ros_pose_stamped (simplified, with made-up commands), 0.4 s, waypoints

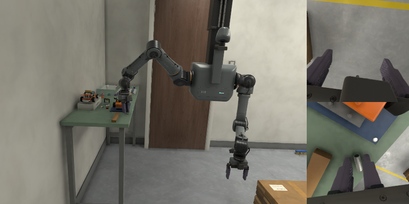R 140 -637 874, 9 9 -99, -70 71 0, 22. L 450 107 582, 0 0 -100, 0 -100 0, 94. Base. Camera 1591 -397 1325, -97 -3 -25, -4 100 5
right_pose: {position: {x: 0.1400, y: -0.6372, z: 0.8735}, orientation: {x: -0.379, y: 0.923, z: 0.025, w: 0.059}}
right_gripper: {position: 0.0221}
left_pose: {position: {x: 0.4501, y: 0.1075, z: 0.5825}, orientation: {x: -1.000, y: 0.000, z: 0.000, w: 0.000}}
left_gripper: {position: 0.0940}
base: {forward: 0.0000, left: 0.0000, turn_left: 0.000}

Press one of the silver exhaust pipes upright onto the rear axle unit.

right_pose: {position: {x: 0.1410, y: -0.6362, z: 0.8649}, orientation: {x: -0.379, y: 0.923, z: 0.024, w: 0.058}}
left_pose: {position: {x: 0.4502, y: 0.1074, z: 0.5825}, orientation: {x: -1.000, y: 0.000, z: 0.000, w: 0.000}}
base: {forward: -0.0002, left: 0.0000, turn_left: 0.000}
